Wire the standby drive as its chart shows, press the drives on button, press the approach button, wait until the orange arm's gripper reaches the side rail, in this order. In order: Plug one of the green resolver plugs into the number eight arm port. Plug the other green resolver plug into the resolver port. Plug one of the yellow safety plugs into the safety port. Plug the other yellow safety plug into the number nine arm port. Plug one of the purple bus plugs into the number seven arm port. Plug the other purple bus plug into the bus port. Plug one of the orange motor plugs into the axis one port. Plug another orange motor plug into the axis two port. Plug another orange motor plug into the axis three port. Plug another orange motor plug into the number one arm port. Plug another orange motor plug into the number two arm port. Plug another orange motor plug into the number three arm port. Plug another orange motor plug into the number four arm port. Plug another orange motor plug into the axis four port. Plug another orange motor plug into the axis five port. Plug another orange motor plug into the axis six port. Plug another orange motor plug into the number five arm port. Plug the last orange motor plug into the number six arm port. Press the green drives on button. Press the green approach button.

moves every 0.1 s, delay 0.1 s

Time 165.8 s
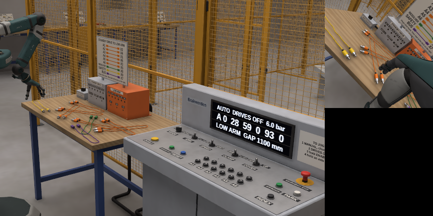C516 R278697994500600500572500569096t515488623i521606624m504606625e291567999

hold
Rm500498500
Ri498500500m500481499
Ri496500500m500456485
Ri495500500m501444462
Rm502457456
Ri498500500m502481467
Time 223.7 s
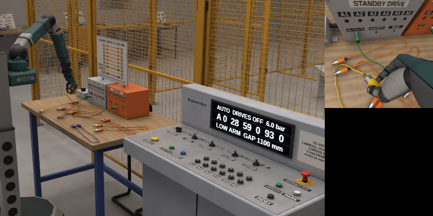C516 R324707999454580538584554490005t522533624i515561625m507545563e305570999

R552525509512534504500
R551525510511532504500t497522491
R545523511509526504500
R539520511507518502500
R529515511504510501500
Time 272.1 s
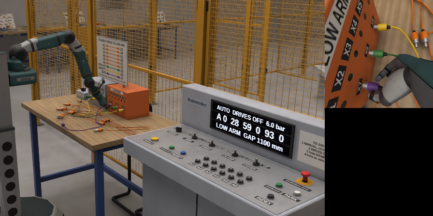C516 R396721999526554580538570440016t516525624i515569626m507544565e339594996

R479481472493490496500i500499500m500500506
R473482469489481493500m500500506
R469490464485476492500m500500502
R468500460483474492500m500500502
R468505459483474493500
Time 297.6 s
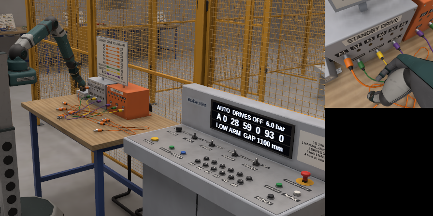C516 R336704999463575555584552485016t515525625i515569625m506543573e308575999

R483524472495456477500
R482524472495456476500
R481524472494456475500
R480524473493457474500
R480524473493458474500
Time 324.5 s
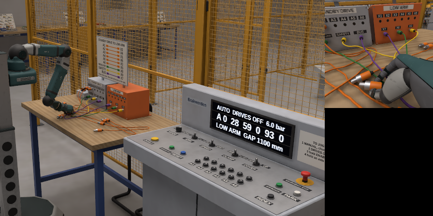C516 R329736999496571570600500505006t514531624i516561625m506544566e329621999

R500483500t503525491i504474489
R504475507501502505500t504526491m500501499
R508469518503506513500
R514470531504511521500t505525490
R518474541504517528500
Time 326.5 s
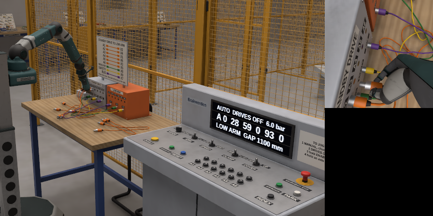C516 R357707999505563577521575437004t514533624i516559625m506545563e314583999

R504499502497505504500t503524491i505477489
R507498504493509507500
R505498503495506505500
R502499501498502502500t501524491
hold
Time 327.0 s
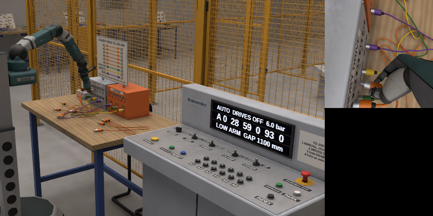C516 R359707999506568573511572431004t516532624i516557625m506545563e315586999

hold
R501501499502496497500
R501501499504491495500
R501501498504489494500
R501501498504490494500
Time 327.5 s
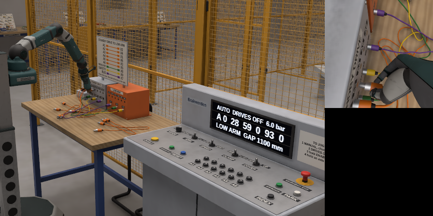C516 R359707999504566575517573434004t513532624i516557625m506545563e315585999

R501500499503494496500
hold
hold
hold
R499500500499503502500t503525490
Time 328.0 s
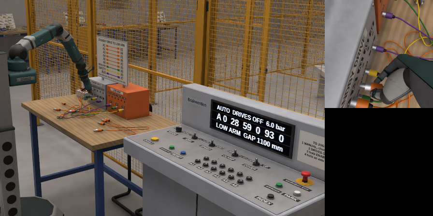C516 R359707999501563577528574439005t512532624i516557625m506545563e315584999

R499499500499505503500
R500499500499504502500
hold
hold
R501499501497507504500
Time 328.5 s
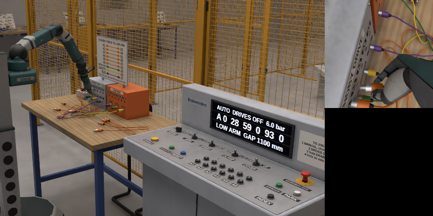C516 R359707999503565576522574436005t509532624i516558625m506545563e315585999

R501499502495513507500
R501499501496509505500
R500500500499503502500t508525491
hold
R500500500500500500500
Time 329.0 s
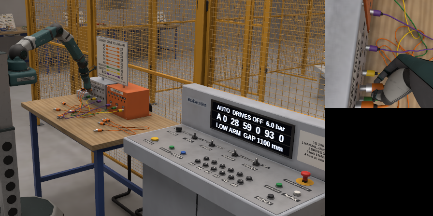C516 R360707999508568573509572431005t508531623i516558625m506545563e315586999

hold
hold
R500500500501503500500
R500500500502506500500
R501500501502505500500
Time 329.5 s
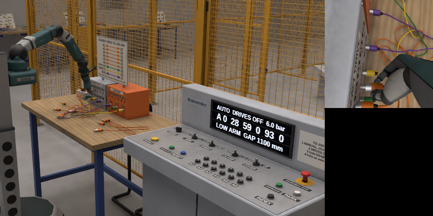C516 R360707999509568573508572432006t510531624i516558625m506545563e315586999

R503500502
R504500502
R504500502
hold
hold
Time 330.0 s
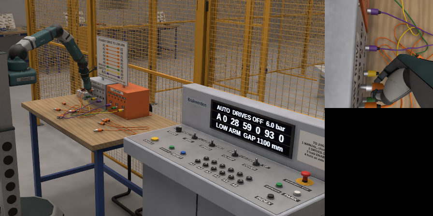C516 R361707999512567573505573432006t509531624i516558625m506545563e315587999

R501499501
R499499500
R497499498
R496499497
R497500498
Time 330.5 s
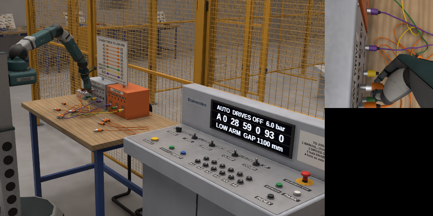C516 R360707999512567574505574433006t510531624i516558625m506545563e315586999

hold
hold
hold
R500498500499497500500
R501498501499494499500
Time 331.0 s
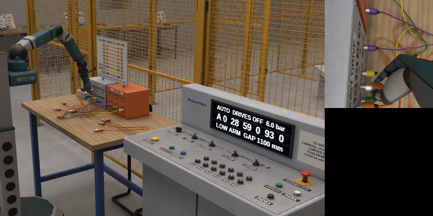C516 R359707999512567574505574433006t511531624i516559625m506545563e315586999

R503499502499495499500
R504500502
R504500502
R503499502
R502499502
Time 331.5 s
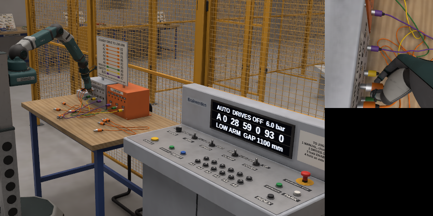C516 R361707999508568573510572432005t510531624i516558625m506545563e315587999

hold
hold
hold
R499499500
R498499499
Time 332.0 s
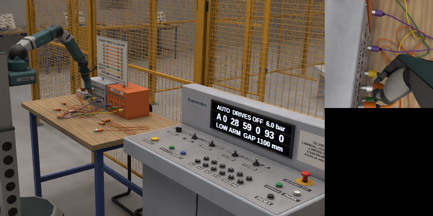C516 R361707999508568573509572432003t510533623i516558625m506545563e315587999

R496499498
R495500497
R497500497
hold
hold
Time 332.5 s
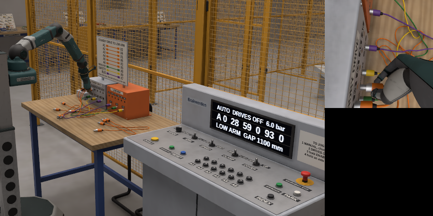C516 R359707999508568573510573432004t510533623i516558625m506545563e315585999

hold
R502498502497500502500
R505497503494500504500
R506498504
R505499504
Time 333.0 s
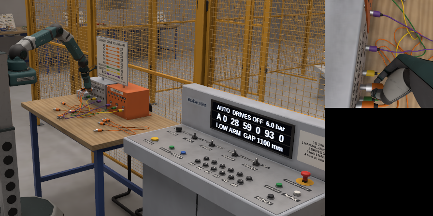C516 R360706999506571570507570429004t511533623i516558625m506545563e315587999

hold
hold
hold
R501500500
R498499499
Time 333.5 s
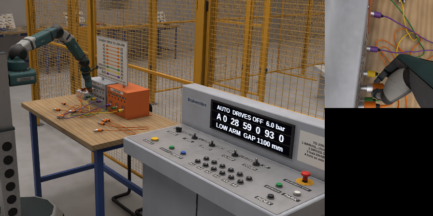C516 R361706999505572569507569428003t509534623i516558625m506545563e316588999

R497499498
R496500497
hold
hold
hold
